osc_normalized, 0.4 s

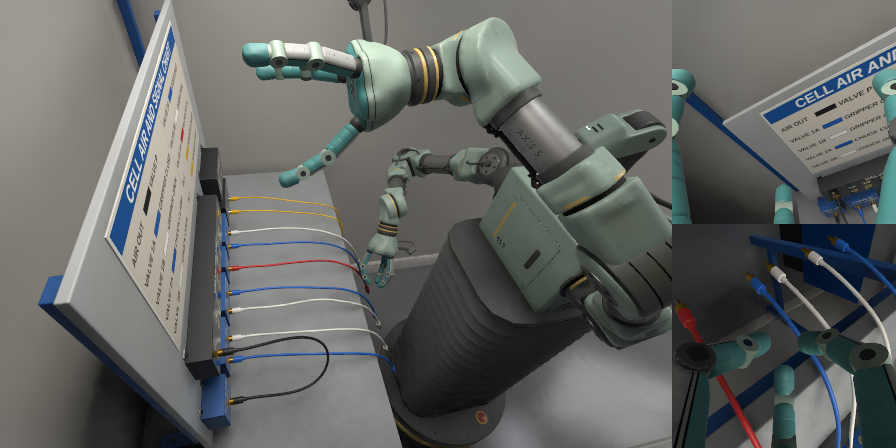R 364 -135 843, 26 58 -77, 59 54 60, 26, tips 0 -21 146, 18 11 146, -18 11 146. L 655 40 1535, 98 0 -17, 0 -100 0, 142, tips 0 82 147, 71 -41 147, -71 -41 147. Base. Camera 676 392 1732, -20 -64 -74, -97 21 8

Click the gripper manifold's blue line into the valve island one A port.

[-0.021, 0.112, -0.222, 0.025, 0.004, -0.155, 0.63, 0.000, 0.000, 0.000, 0.000, 0.000, 0.000, 0.000, 0.000, 0.000, 0.001, 0.002, -0.001, 0.000, 0.000, 0.000, -1.00, 0.000, 0.000, 0.000, 0.000, 0.000, 0.000, 0.000, 0.000, 0.000, 0.000, 0.000, 0.000]
